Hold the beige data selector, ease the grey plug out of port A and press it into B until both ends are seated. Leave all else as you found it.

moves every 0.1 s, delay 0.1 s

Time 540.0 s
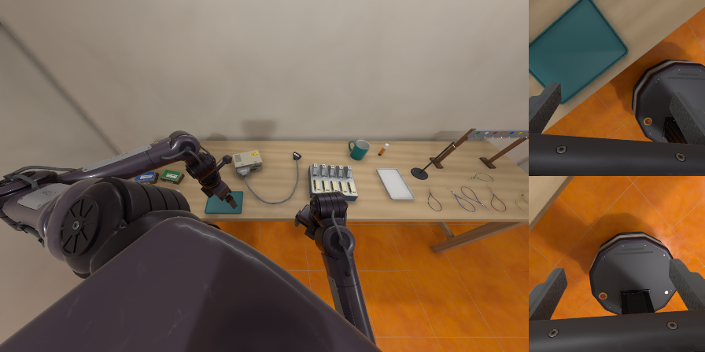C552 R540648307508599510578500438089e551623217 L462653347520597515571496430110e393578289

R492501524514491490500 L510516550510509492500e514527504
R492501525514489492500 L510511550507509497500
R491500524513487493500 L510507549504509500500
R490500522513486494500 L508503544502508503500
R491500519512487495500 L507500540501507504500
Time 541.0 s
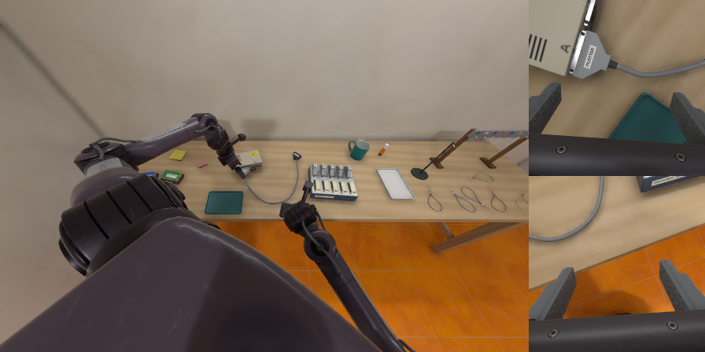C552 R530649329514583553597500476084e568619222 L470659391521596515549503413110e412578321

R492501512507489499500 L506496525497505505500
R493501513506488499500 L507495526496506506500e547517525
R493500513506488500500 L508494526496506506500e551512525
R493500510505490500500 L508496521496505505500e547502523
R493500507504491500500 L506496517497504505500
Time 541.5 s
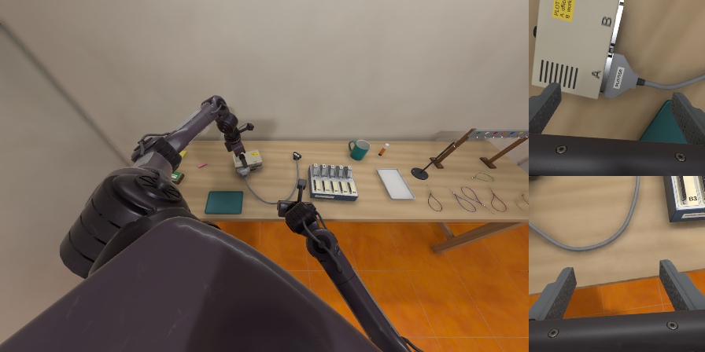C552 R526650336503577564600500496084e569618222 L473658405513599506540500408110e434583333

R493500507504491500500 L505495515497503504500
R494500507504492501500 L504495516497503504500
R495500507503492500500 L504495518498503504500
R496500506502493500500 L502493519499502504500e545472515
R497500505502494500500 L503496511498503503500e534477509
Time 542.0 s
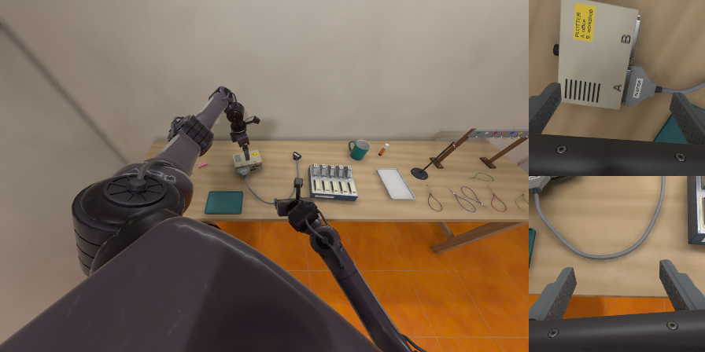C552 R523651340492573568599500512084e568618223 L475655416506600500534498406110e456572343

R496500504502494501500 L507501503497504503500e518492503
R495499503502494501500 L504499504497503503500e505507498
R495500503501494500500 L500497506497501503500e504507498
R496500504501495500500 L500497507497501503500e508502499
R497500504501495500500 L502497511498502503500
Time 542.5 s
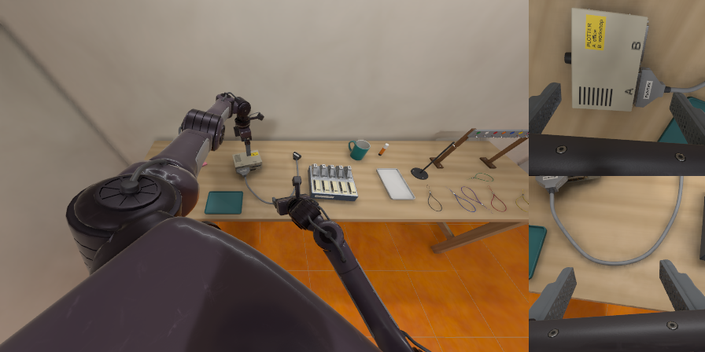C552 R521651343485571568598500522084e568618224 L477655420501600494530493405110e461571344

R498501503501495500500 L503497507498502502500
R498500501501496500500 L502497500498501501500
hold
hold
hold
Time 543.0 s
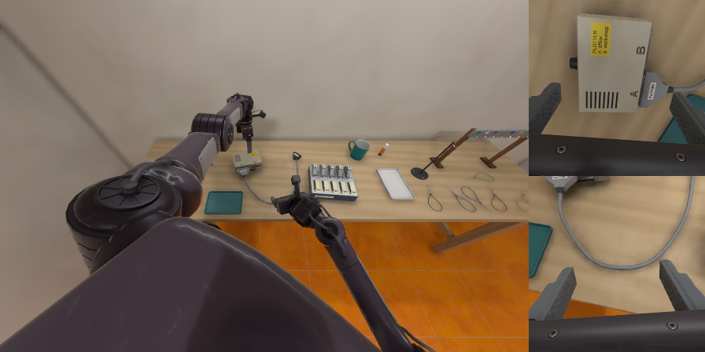C552 R519652344481571568596500528084e567617225 L478655423499599489527490404110e466572343

hold
hold
hold
R501498498
R501498498
R501499498
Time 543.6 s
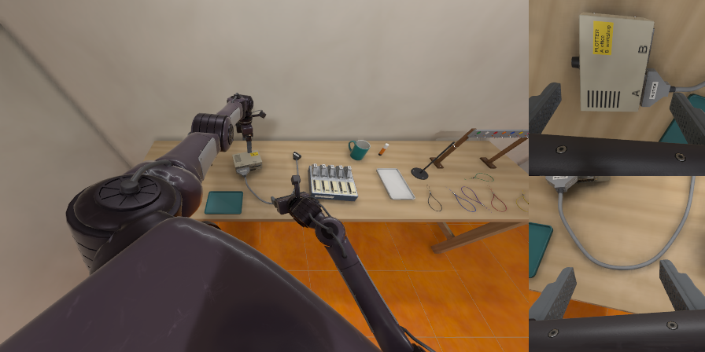C552 R520651344481570568596500528084e567617225 L478655423499599490527490404110e467573343

hold
hold
hold
R500504498e500503503 L499502495e501507499
R500512498e500512503 L499510494e501515499
R500519499e499518503 L500518494e501520500
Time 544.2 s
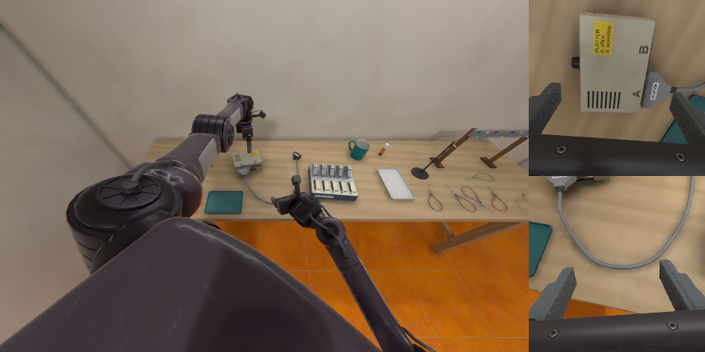C552 R520652344481571568596500528084e568617225 L477656423499599490527490404110e467573343

R500522499e499520503 L500521496e502522499
R500522499e499520503 L500520496e503522499
R501518499e499520503 L500516495e501520500
R500510498e498515503 L500508495e499514501
Re498506503
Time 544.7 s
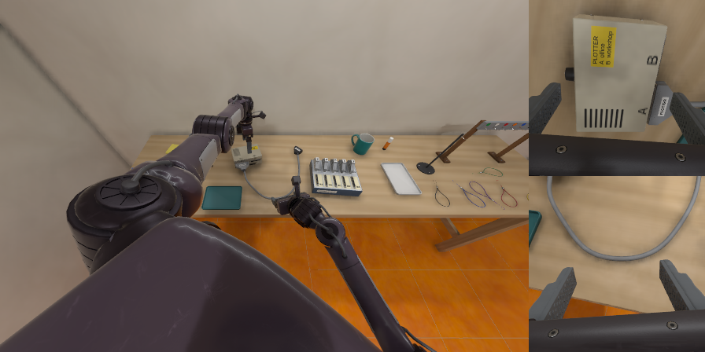C552 R520652344481571568596500528084e568616225 L478656423499599489527490404110e467572342

hold
hold
hold
hold
L500500495501500500500e498510497
L500502495503500500500
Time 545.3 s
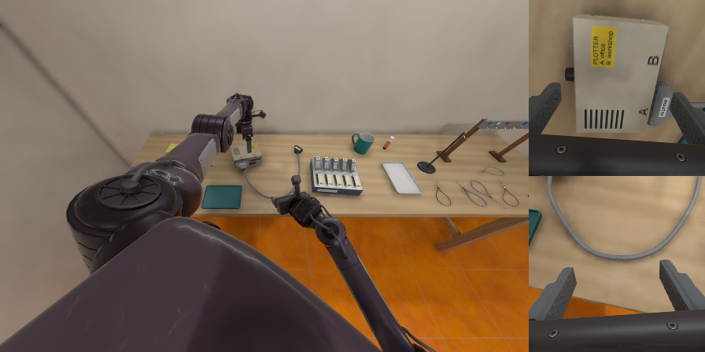C552 R520652344481571568596500528084e568617225 L477655423499599490528490404110e466573343

L500508494505500500500e493529489
L500512494507500499500
L500512494506500499500
L501508496503500499500
L501508497
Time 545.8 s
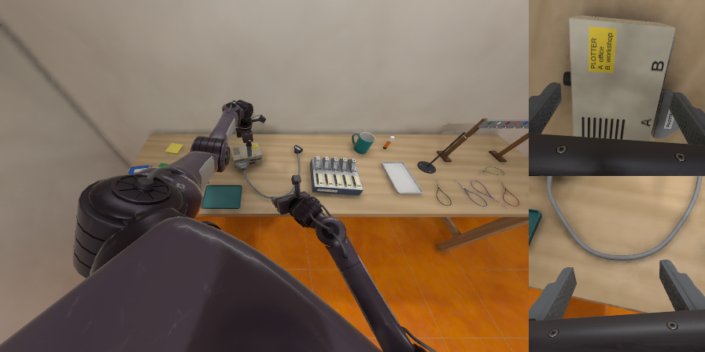C552 R520651344481571568596500528084e568617225 L477660422499600499527499404110e463587337

L500510497
L500510497501500500500
R500499499 L500507497
L500503496
hold
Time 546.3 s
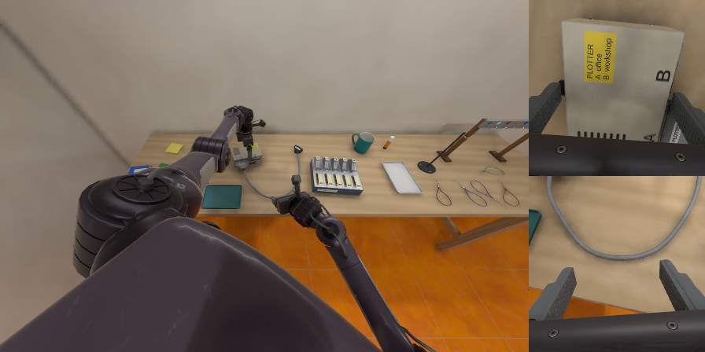C552 R520651344481571568596500528084e568617225 L478666422500600500528500404110e463587337

hold
L500498497500500500460
L500498497500500500460
L499498497500500500460
hold
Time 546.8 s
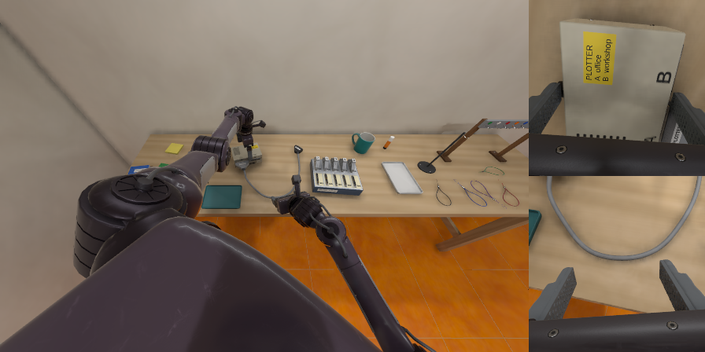C552 R520651344481571568596500528084e568617225 L478666422500600500528500404110e463586337

L500497496500500500460
L500497496500500500490
L500497496500500500490
L500497496500500500490
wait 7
Le504503498
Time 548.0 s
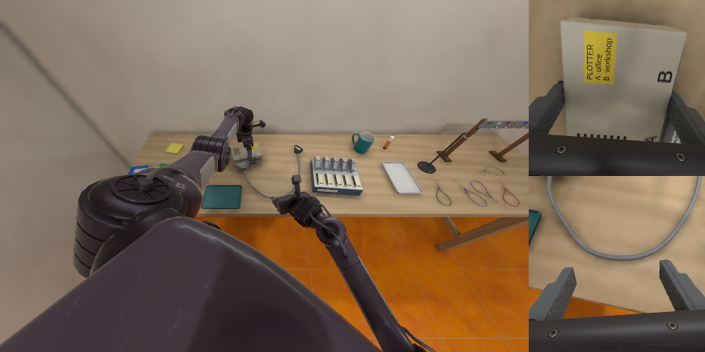C552 R520651344481571568596500528084e568617225 L478666422500600499528500404100e463586337

hold
L501493496e503505497
L501488496e503508495
L505483493e503511492
L510482487e504515489
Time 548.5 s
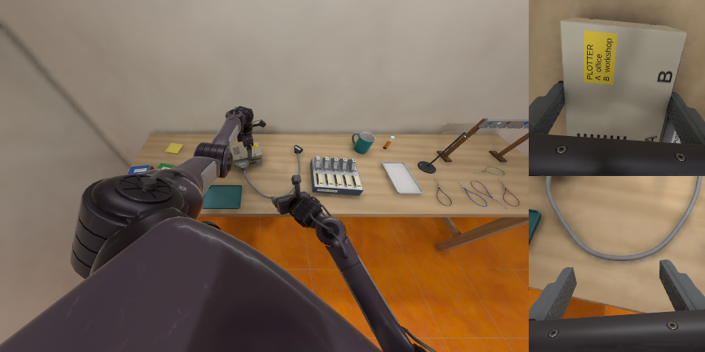C552 R520651344481571568596500528084e568617225 L478664421500600499528499404100e465593333

L520487476e508523482
L527489467e512527476
L532492463
L533495463
L534497463
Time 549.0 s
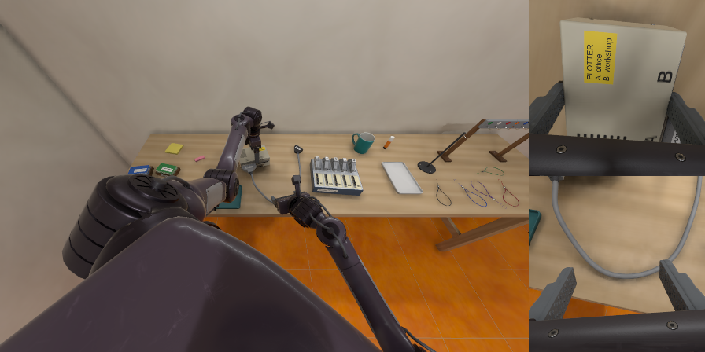C552 R520651344481571568596500528084e568617225 L491660407500600500528500404100e471608318

L533497464
L533497464
L534497463
L534497463
L533497464
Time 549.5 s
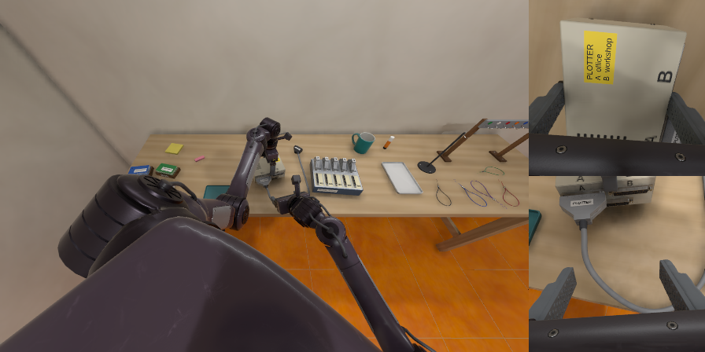C552 R520651344481571568596500528084e568617225 L507660390500600500528500404100e476615306

L529497467
L525497471
L500497499500500500500
hold
hold
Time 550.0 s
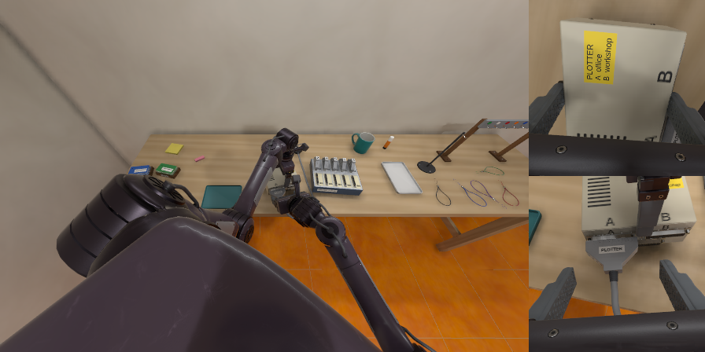C552 R519651345481570568596500528084e567617226 L519660377499600500528500404100e478619299

hold
hold
L500496497
hold
L501497498
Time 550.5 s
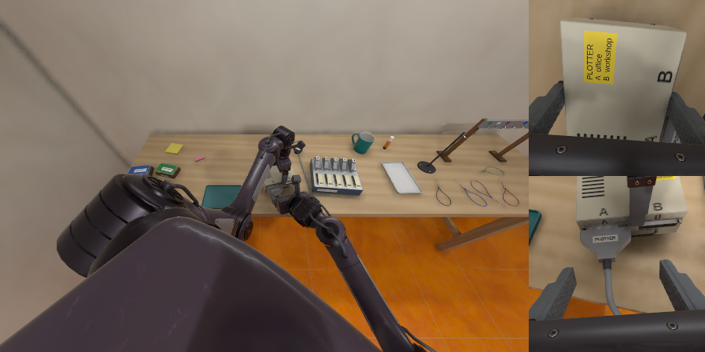C552 R519651345481571568596500528084e567617225 L517660379500600500528500404100e478618299

L504497496
L507497493e497501501
L509497491e494502500
L509497490e495501500
L508497491e497500501
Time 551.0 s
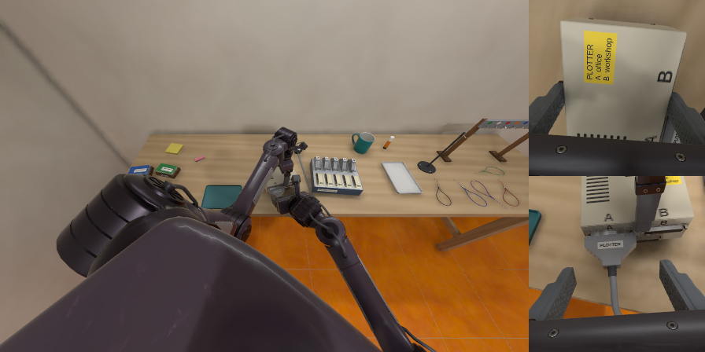C552 R519651345481571568596500528084e567617225 L520660377500600499528500404100e477619298

L506499492e499500501
L503498494e500499501
L501497496
hold
hold
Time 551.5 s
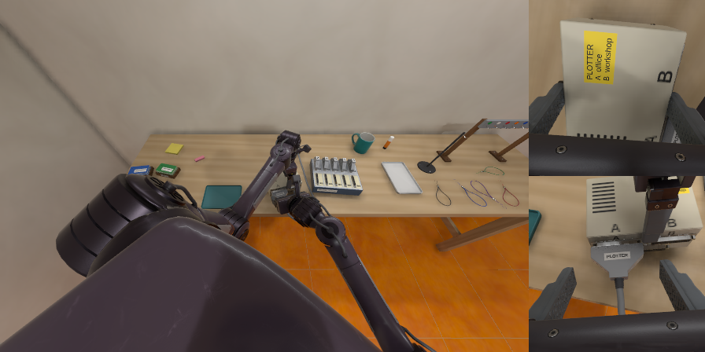C552 R519651345481571568596500528084e567617226 L523660374500600500528500404100e475620297

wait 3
L501496497
L501495497
hold
hold
R499507505
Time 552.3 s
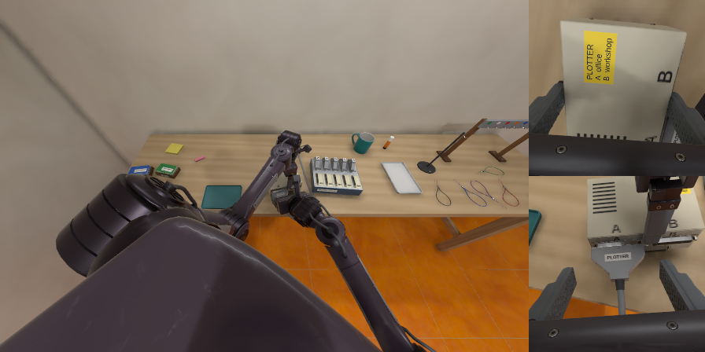C552 R519651345481571568596500528084e567617226 L523660373500600500528500404100e475620297

R497515511
R497517511
R497517509
R497515509
R497512509
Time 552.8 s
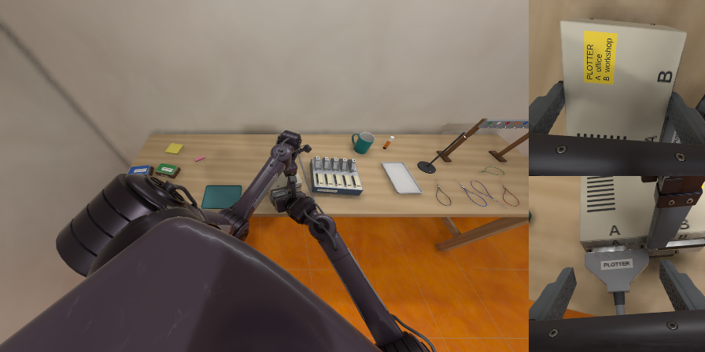C552 R518661351481571568596500528084e564616231 L523660373500600500528500404100e475620297

R498508508
R498506505
hold
R500500499
hold
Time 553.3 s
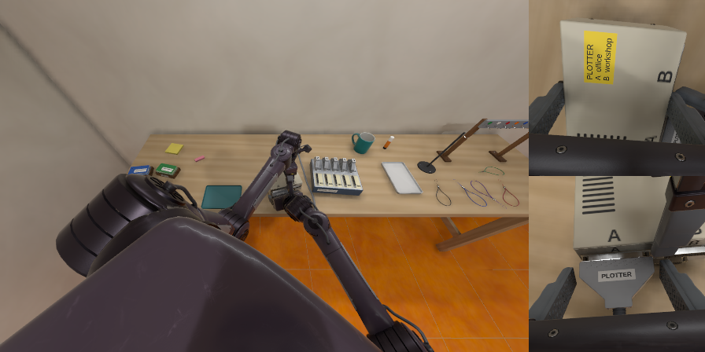C552 R517664354481571568596500528084e562615234 L523660373500600500528500404100e475620297

R500499498500500500460
R500499498500500500460
R500498499500500500460
hold
R500499498500500500460
R500499498501500500490
R500499498501500500490
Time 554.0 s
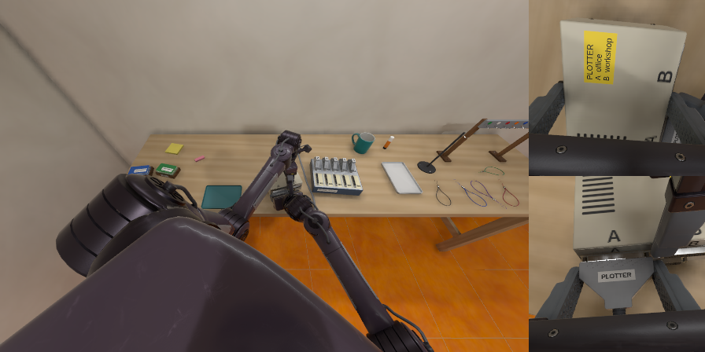C552 R517664354481571568596500528069e562615234 L523660373500600500528500404100e475620297

R500499498500500500490
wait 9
R500500496500499500500 L499496500501501500500
R501501495499498500500 L499496502502502500500
R501501493499496500500 L498495503502503500500
R502502492498495499500 L498495505502504500500
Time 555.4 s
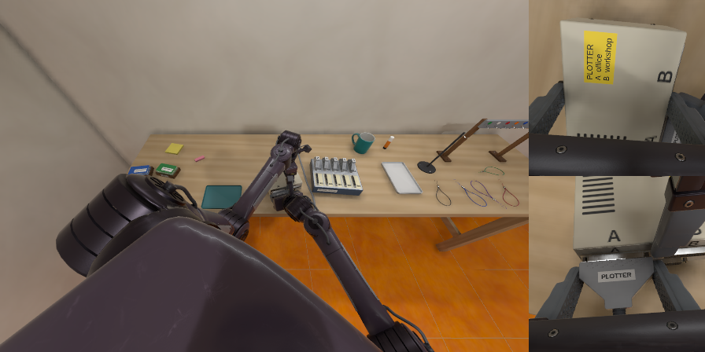C552 R517664354480570568596500528069e562615233 L523660373500600500528500404100e475620297

R503502491498497499500
R503503491498500499500 L499495505503503501500
R503503491498504499500 L498495505504501501500
R503502491498507499500 L497495505504500500500
R503502491498507500500 L498495505503500500500
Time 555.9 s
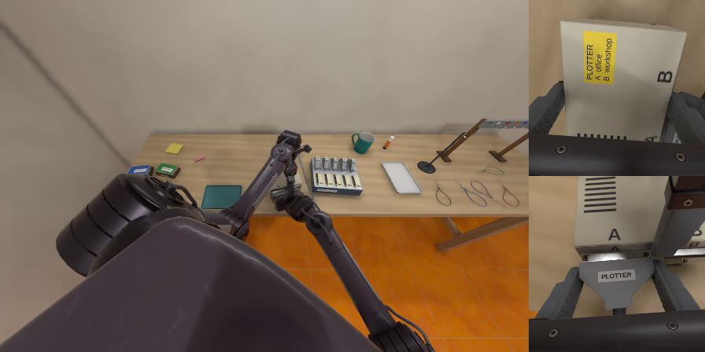C552 R517664353480570568596500528069e562615233 L523660373500600500528500404100e475620297

L498495504
R502502493499499499500 L499495503502502501500
R500497497501495500500 L500497498500502501500
R500497497501495500500 L501498497
R501497496 L501498496499500500500
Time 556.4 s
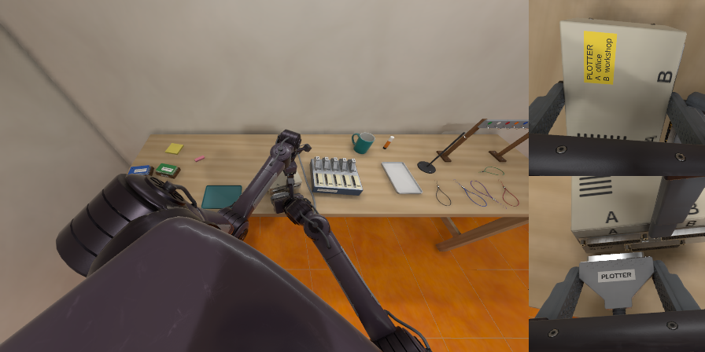C552 R518665351480571568596500528069e564616231 L522660375499600502526502404100e475620297

R501497495 L501498495
R501497495501501500500 L501498495499499499500
hold
R500499498500501500500
hold
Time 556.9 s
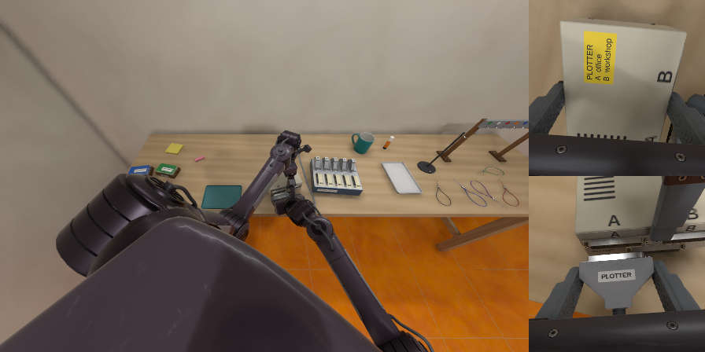C552 R518664350480570568596499528069e564616230 L523660373500600500527500404100e475620297

hold
R508498500
R518498503
R530499507
R537499510
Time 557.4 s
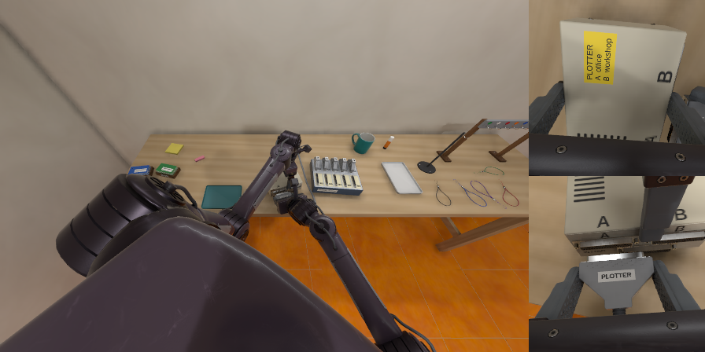C552 R522664351481571568596500528069e565616230 L523660373500600500527500404100e476620297

R532499510
R522498508
R511498504
hold
hold
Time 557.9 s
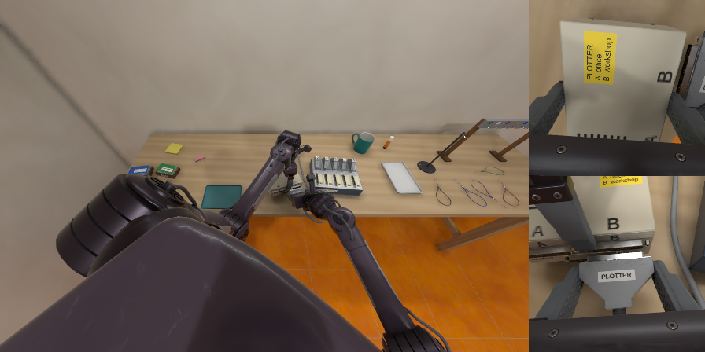C552 R535664356480571568596500528069e568613233 L523660373500600500527500404100e475620297

R500498498
hold
R500498501
R499498504501500499500
R498497505 L500497497499500500500
R498497503501500500500 L500498496
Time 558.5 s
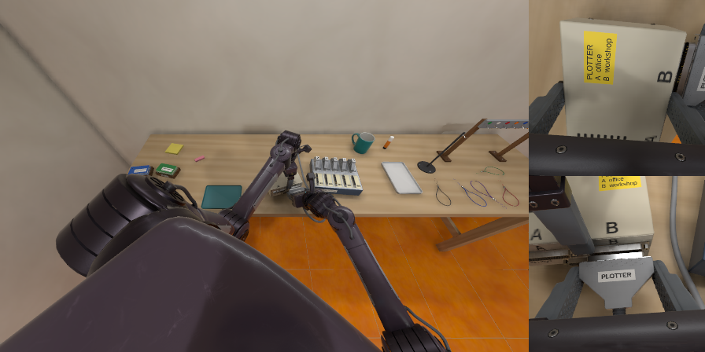C552 R535664358481570568596499528069e568613234 L523660373500600500527500404100e475620297

R498495504502501500500 L502499494498501500500
R497494506 L503499491497502500500
R496493507503502501500 L503499490
R495493509503504501500 L503500490497502500500
L503500489496502500500
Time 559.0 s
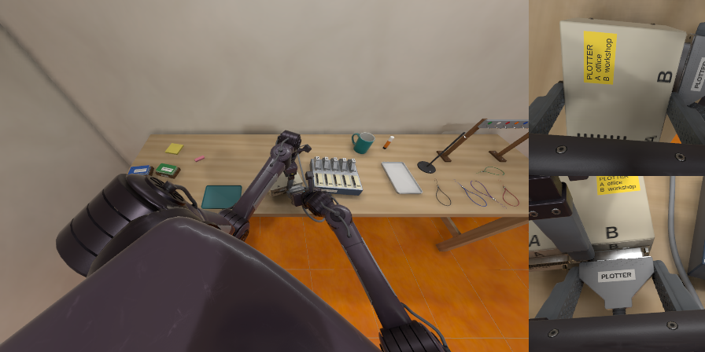C552 R535664358484571569597498525069e567613234 L523660373500600500528500404100e475620297

R495493508503500501500 L503500489
R495493508503496501500 L503500489496504500500
R495493508503493501500 L504500489496506500500
R495493508504493501500
R495493507504495501500 L503500489496505500500
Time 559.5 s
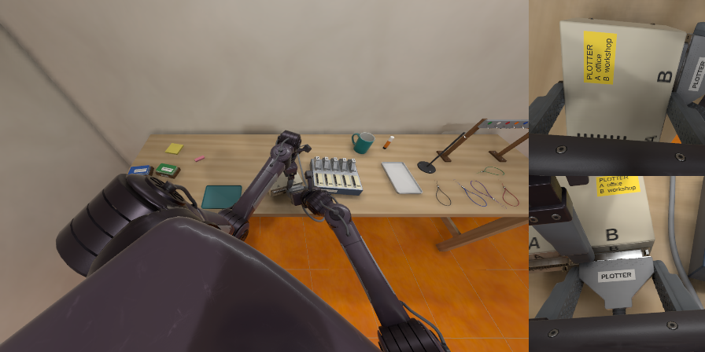C552 R535664359482571568596498527069e567612236 L523660373500600500528500404100e475620297

hold
R495492506503499501500 L503500489
R495493506503502501500 L503500489496503500500
R496493506503504501500 L503500490496502500500
R497495504 L502500493497501500500
